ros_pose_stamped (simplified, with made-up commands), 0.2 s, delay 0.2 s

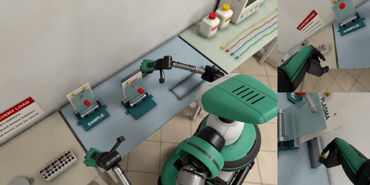R 606 -96 126, 31 -23 -92, 80 58 13, 2, tips 16 34 124, 16 58 125, 6 45 64, -10 43 57, -22 41 52. L 411 487 196, -1 8 -100, -98 -21 0, 10, tips 15 -29 125, 15 -65 125, 7 -43 74, -10 -41 66, -22 -39 60. Base. Camera 79 531 1201, 36 -38 -85, -76 -65 -3
right_pose: {position: {x: 0.6063, y: -0.0964, z: 0.1263}, orientation: {x: 0.456, y: 0.868, z: -0.028, w: 0.195}}
right_gripper: {position: 0.0018}
right_thumb: {thumb_x: 0.0161, thumb_y: 0.0345, thumb_z: 0.1240}
right_index: {index_x: 0.0159, index_y: 0.0576, index_z: 0.1250}
right_middle: {middle_x: 0.0064, middle_y: 0.0450, middle_z: 0.0644}
right_ring: {ring_x: -0.0098, ring_y: 0.0429, ring_z: 0.0573}
right_little: {little_x: -0.0220, little_y: 0.0412, little_z: 0.0521}
left_pose: {position: {x: 0.4106, y: 0.4866, z: 0.1960}, orientation: {x: -0.777, y: 0.628, z: 0.031, w: 0.027}}
left_gripper: {position: 0.0103}
left_thumb: {thumb_x: 0.0150, thumb_y: -0.0288, thumb_z: 0.1246}
left_index: {index_x: 0.0153, index_y: -0.0648, index_z: 0.1253}
left_middle: {middle_x: 0.0066, middle_y: -0.0434, middle_z: 0.0742}
left_ring: {ring_x: -0.0102, ring_y: -0.0406, ring_z: 0.0660}
left_little: {little_x: -0.0217, little_y: -0.0388, little_z: 0.0597}
base: {forward: 0.0000, left: 0.0000, turn_left: 0.000}

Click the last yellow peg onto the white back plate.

right_pose: {position: {x: 0.6469, y: -0.0959, z: 0.1111}, orientation: {x: 0.391, y: 0.861, z: -0.088, w: 0.313}}
right_gripper: {position: 0.0000}
right_thumb: {thumb_x: 0.0171, thumb_y: 0.0465, thumb_z: 0.1200}
right_index: {index_x: 0.0179, index_y: 0.0466, index_z: 0.1211}
right_middle: {middle_x: 0.0064, middle_y: 0.0448, middle_z: 0.0631}
right_ring: {ring_x: -0.0098, ring_y: 0.0432, ring_z: 0.0562}
right_little: {little_x: -0.0220, little_y: 0.0422, little_z: 0.0511}
left_pose: {position: {x: 0.4106, y: 0.4865, z: 0.1961}, orientation: {x: -0.777, y: 0.628, z: 0.031, w: 0.027}}
left_gripper: {position: 0.0099}
left_thumb: {thumb_x: 0.0150, thumb_y: -0.0289, thumb_z: 0.1239}
left_index: {index_x: 0.0152, index_y: -0.0646, index_z: 0.1252}
left_middle: {middle_x: 0.0065, middle_y: -0.0435, middle_z: 0.0743}
left_little: {little_x: -0.0214, little_y: -0.0388, little_z: 0.0598}
base: {forward: -0.0002, left: 0.0000, turn_left: 0.000}
